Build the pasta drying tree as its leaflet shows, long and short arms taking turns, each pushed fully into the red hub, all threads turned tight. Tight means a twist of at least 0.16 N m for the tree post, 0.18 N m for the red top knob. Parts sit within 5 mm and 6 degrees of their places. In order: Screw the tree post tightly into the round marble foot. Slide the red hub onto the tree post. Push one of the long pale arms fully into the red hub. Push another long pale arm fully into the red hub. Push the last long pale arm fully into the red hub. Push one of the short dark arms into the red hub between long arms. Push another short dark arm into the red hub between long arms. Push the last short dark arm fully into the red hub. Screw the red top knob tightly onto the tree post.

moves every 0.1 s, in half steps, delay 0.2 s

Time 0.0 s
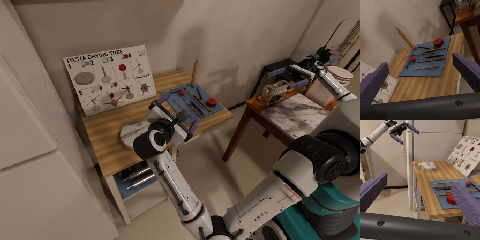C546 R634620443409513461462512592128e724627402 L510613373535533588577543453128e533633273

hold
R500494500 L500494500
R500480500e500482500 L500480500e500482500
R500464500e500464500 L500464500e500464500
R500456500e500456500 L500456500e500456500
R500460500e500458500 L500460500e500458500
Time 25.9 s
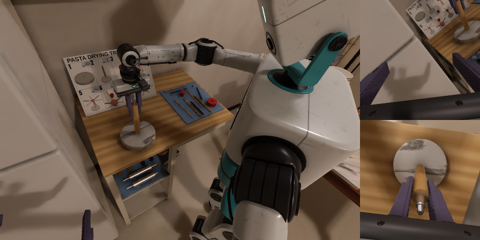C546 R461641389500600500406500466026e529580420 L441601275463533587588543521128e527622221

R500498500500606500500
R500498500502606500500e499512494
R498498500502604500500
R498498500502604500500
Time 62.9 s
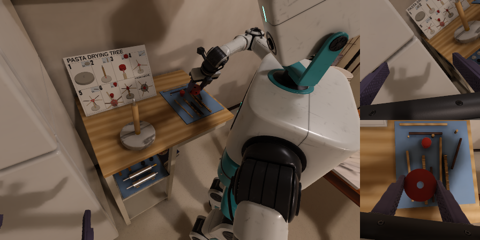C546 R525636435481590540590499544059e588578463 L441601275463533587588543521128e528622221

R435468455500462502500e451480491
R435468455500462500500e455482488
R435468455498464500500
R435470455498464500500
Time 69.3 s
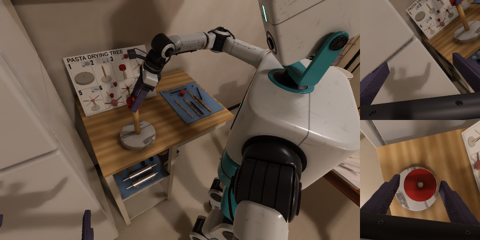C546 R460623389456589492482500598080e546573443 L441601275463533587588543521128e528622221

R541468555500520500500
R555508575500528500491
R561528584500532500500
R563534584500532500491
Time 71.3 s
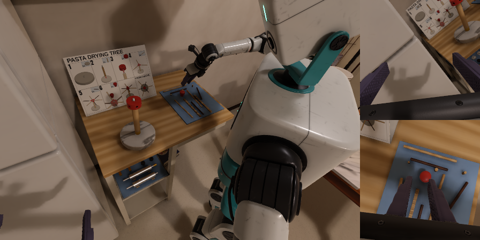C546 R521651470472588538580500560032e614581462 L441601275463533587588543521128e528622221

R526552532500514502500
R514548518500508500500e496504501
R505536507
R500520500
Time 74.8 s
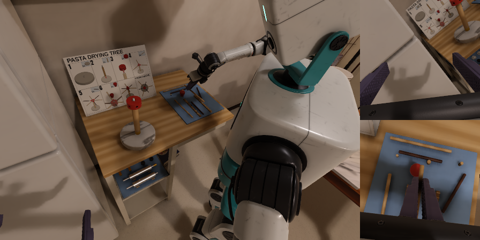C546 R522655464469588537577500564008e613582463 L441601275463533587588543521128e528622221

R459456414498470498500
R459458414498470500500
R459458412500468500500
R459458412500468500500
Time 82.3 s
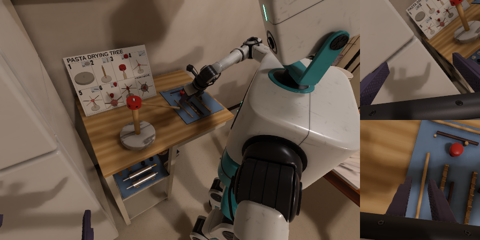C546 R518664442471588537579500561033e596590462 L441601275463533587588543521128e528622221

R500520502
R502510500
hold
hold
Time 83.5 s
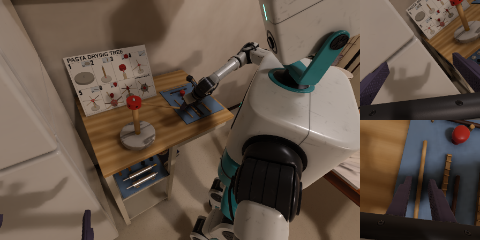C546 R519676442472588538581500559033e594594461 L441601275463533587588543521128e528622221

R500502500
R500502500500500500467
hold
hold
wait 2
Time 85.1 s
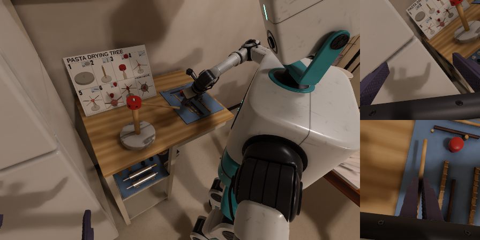C546 R515661441472588538581501559008e589590462 L441601275463533587588543521128e528622221

R425436478500502500500
R425436478500504502500
R425436478
R425438478502502502500
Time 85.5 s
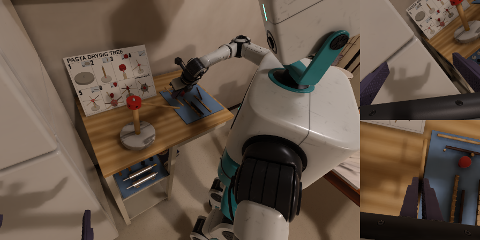C546 R499647436473588539582500557008e572585458 L441601275463533587588543521128e528622221

R422440476502502502500
R422442476500502502500
R420442476500502502500
R420444476500502502500
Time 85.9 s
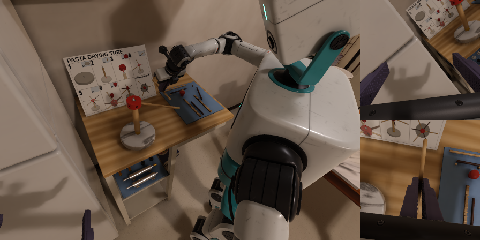C546 R482633431474588540584500555008e555580450 L441601275463533587588543521128e528622221

R418446477502504502500
R418450475
R416452475501502504500
R416454475501502504500
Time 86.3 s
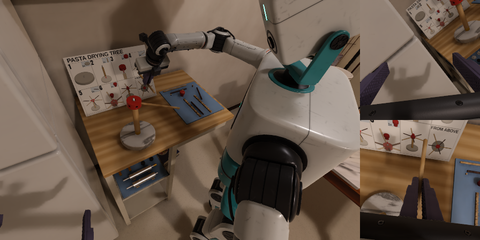C546 R464621425475588541585499553008e540573437 L441601275463533587588543521128e528622221

R420464476
R439500481
R463534489503502504500
R484546493
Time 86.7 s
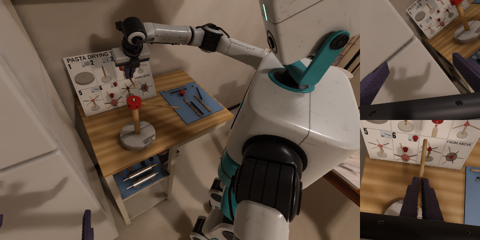C546 R447613419476588542586500551008e530568421 L441601275463533587588543521128e528622221

R500542492
R506528489
R508512488
R505502493
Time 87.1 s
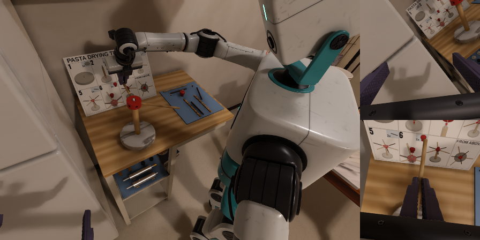C546 R444622417475587543586500551008e529572420 L441601275463533587588543521128e528622221

R502502498500500498500
hold
R500500500
hold
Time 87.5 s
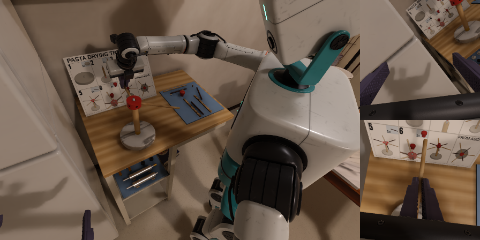C546 R445623416475587543586500551008e529572419 L441601275463533587588543521128e528622221

R504498497
R507498493498500500500
R506500491
R504502491
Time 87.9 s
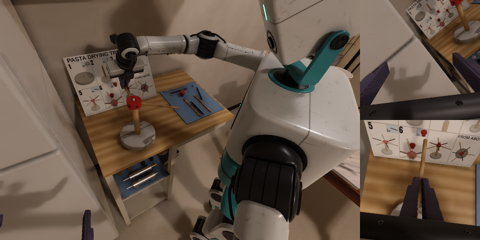C546 R446623415475587542586500551008e529572420 L441601275463533587588543521128e528622221

R503500493
R503500495
R501500496
R502500498
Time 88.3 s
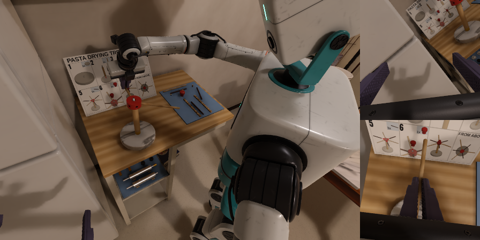C546 R446623413475587542586500551008e529572420 L441601275463533587588543521128e528622221

R503500495
R503500495
R503500495
R505500493
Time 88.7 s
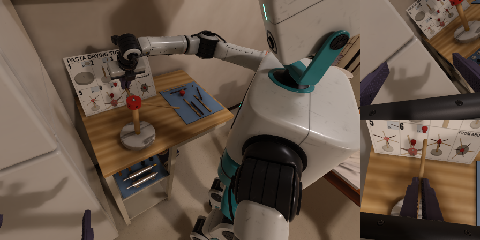C546 R447623413475587542586500551008e529572420 L441601275463533587588543521128e528622221

R506500491
R506500491
R504500491
R504502491
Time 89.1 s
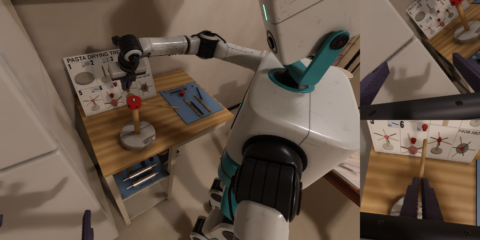C546 R448623411475587542586500551008e529573420 L441601275463533587588543521128e528622221

R504500491
R503500493
R503500495
R503500495
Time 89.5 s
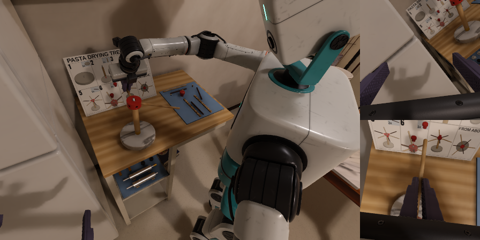C546 R449623409475587542586500551008e529573420 L441601275463533587588543521128e528622221

hold
hold
R500500500500500500500
hold
hold
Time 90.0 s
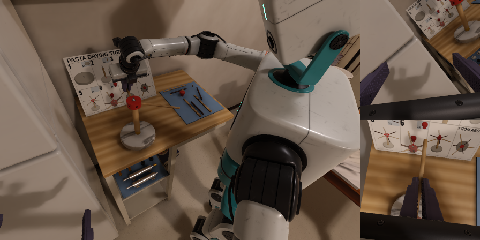C546 R449623409475587542586501550008e529573420 L441601275463533587588543521128e528622221

hold
R502500498500500500522
hold
hold
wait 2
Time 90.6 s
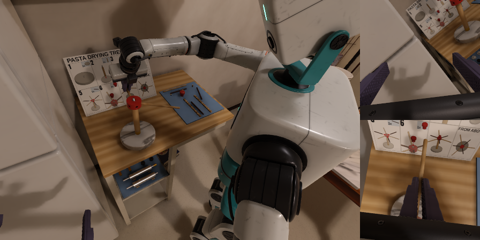C546 R449623409475587542586501550020e529573420 L441601275463533587588543521128e528622221

hold
hold
hold
R500478500500498498500
R502460500
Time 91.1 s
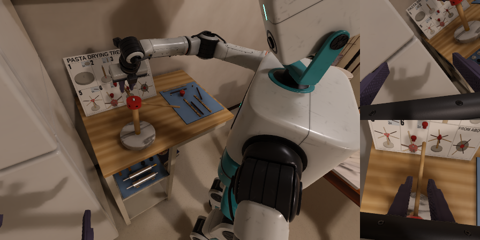C546 R449623409475587542586501550030e529573420 L441601275463533587588543521128e528622221

R513460516500490500500
R525474538500480502500
R535500558500472502500
R541522566500466500500
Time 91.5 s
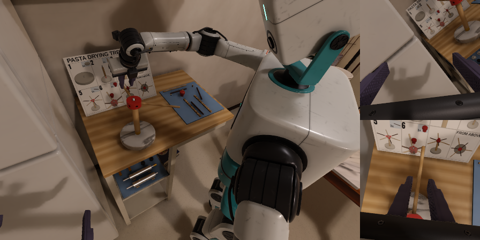C546 R451616411473587541583500555030e533569427 L441601275463533587588543521128e528622221

R544532569500464498500
R544532569500464500500
R545532567500464500500
R545532567500464500500
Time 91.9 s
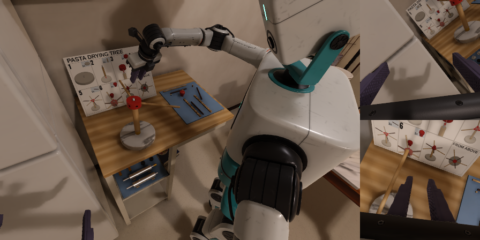C546 R460620426462587533566500575030e550574447 L441601275463533587588543521128e528622221

R543534567500464500500
R543534567500464500500
R545536567500464500500
R545536565500464500500
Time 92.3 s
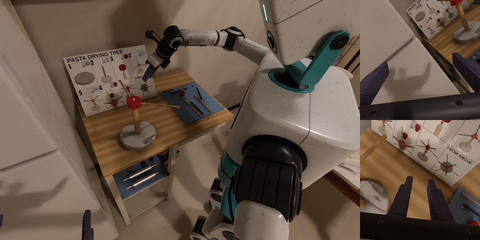C546 R470627441454586521543500590030e571579459 L441601275463533587588543521128e528622221

R544538563500464502500
R544538563500464502500
R545540565500464500500
R545540565500464500500
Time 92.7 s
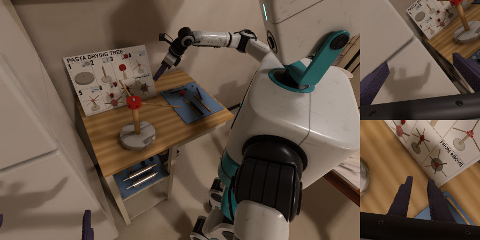C546 R480636455449586508516500599030e590583463 L441601275463533587588543521128e528622221

R544542563500464502500
R544542563500464502500
R546544562502464500500
R546544562502464500500
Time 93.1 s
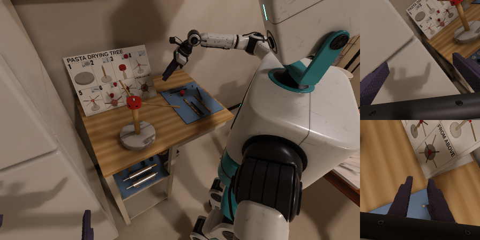C546 R490645470448585493489501599030e599585463 L441601275463533587588543521128e528622221

R546544561500462502500
R544544559500464502500
R539550554502468500500
R531554543502474500500
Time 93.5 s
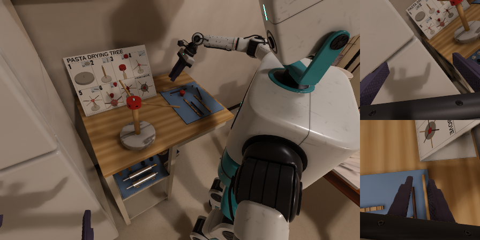C546 R500654484451585479462501592030e598589463 L441601275463533587588543521128e528622221

R521552527502484500500
R513548514502492500500
R503534507
R501522504
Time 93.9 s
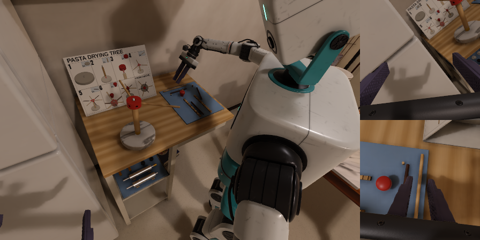C546 R506666491455585471447501585030e590594461 L441601275463533587588543521128e528622221

R500510502
hold
hold
R500512500500500500494
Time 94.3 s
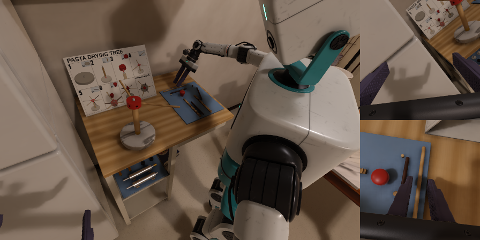C546 R506670492455585472447500584030e589595460 L441601275463533587588543521128e528622221

R500524500
R500526498
R500522500
R500516500
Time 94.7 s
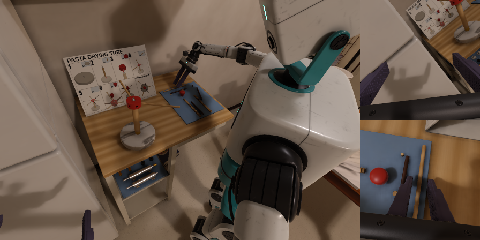C546 R506673492455585471446500584030e587597460 L441601275463533587588543521128e528622221

R500510500
hold
R500502500
R500502500500500500476
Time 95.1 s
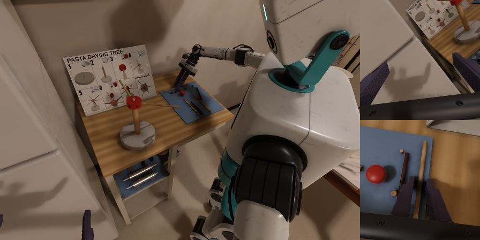C546 R506676492455585472446500584024e586598459 L441601275463533587588543521128e528622221

hold
hold
hold
hold
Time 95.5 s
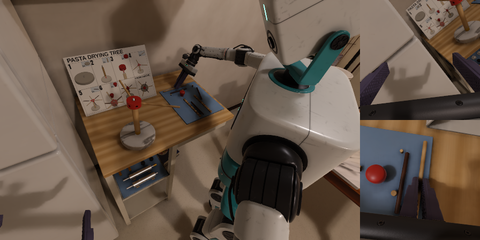C546 R506676492455585472446500584008e586598459 L441601275463533587588543521128e528622221

hold
R500480500
R500456498
R493432487
R486422470500496500500
R476424448500492500500e524466510
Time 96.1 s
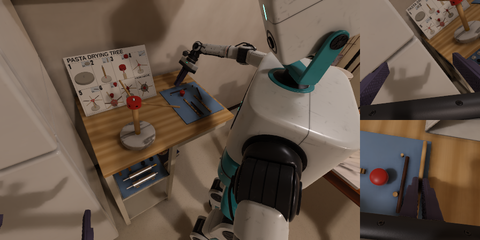C546 R505668491455585472447500585008e591594461 L441601275463533587588543521128e528622221

R468432429498492500500e514468510
R465434423498490500500
R463434422498490500500
R463434422496490503500
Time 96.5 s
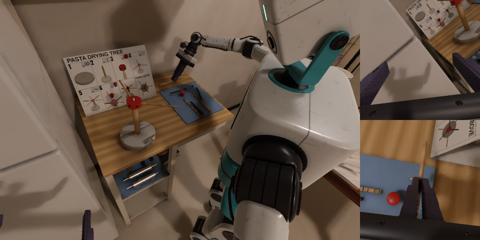C546 R499652477457585470442500581008e595587463 L441601275463533587588543521128e528622221

R463436424498490502500
R463436424498490500500
R463434422498490500500
R463436422498490500500
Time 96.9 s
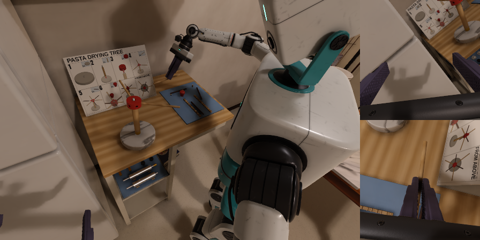C546 R491637459459584466436500577008e591584463 L441601275463533587588543521128e528622221

R462440420498490500500
R460444418498490500500
R460446416498490502500
R459450414498490502500
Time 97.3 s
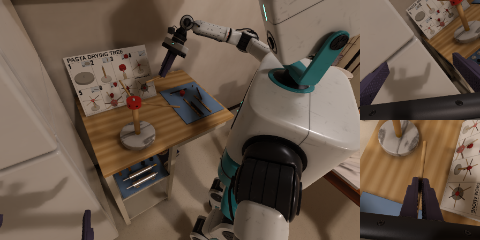C546 R483624442461584462430500572008e583580462 L441601275463533587588543521128e528622221

R459456412498490502500
R457462410498490500500e441478481
R456468409500490500500
R456474407500492502500
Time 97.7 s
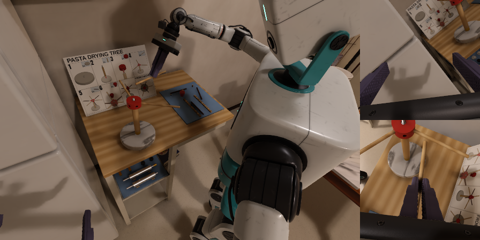C546 R474614422464583458425500566008e570576458 L441601275463533587588543521128e528622221

R456480405498492502500
R454484405498490502500
R454490405498490500500
R454494405498492500500
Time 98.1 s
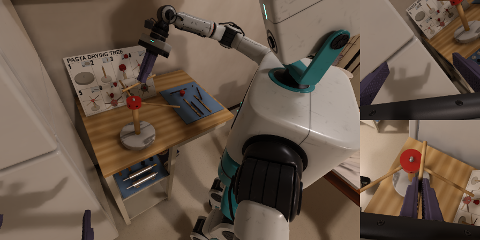C546 R464609401466583456420500561008e556573451 L441601275463533587588543521128e528622221

R454496405498492502500
R455498403500490502500
R456502405500490502500
R454506407498492502500
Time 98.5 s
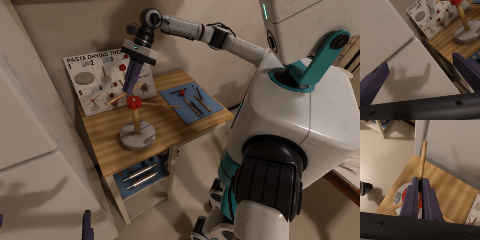C546 R454608379470583453416501554008e541572438 L441601275463533587588543521128e528622221

R457510412498494502500
R469530435500494502500
R483550463
R494556489
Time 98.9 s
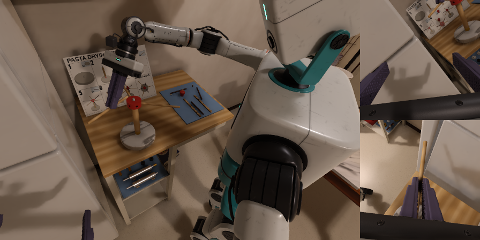C546 R445612361473583451413500549008e531572423 L441601275463533587588543521128e528622221

R503548506
R507530513
R507512515
R506504509
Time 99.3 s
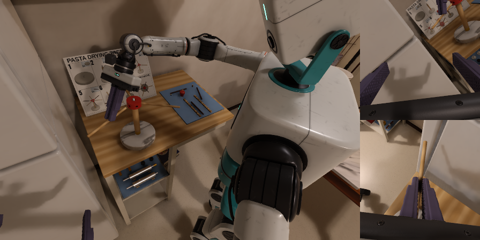C546 R445621360472582451413500549008e532577424 L441601275463533587588543521128e528622221

hold
hold
hold
R503498504
R505498507500498500500
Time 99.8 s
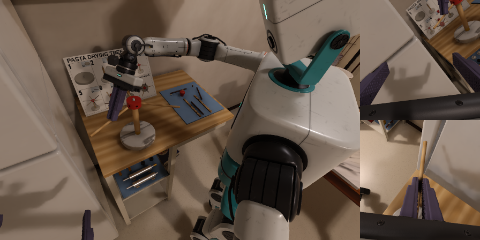C546 R446622361472582451413500549008e532578425 L441601275463533587588543521128e528622221

R506500509
R504500509
R503500507
R503500506
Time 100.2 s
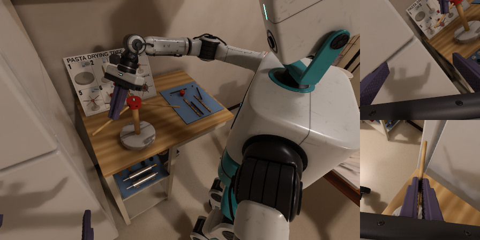C546 R447622363473582450412500548008e533578427 L441601275463533587588543521128e528622221

R503500504
R503500504
R503500504
R503500504
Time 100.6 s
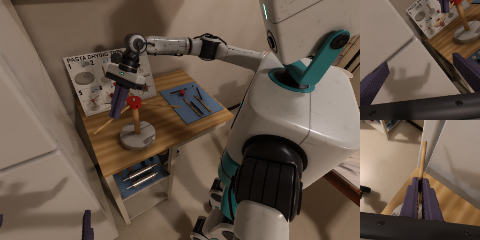C546 R447622364472582451413500548008e534578428 L441601275463533587588543521128e528622221

R503500506
R503500507
R504500509
R506502509
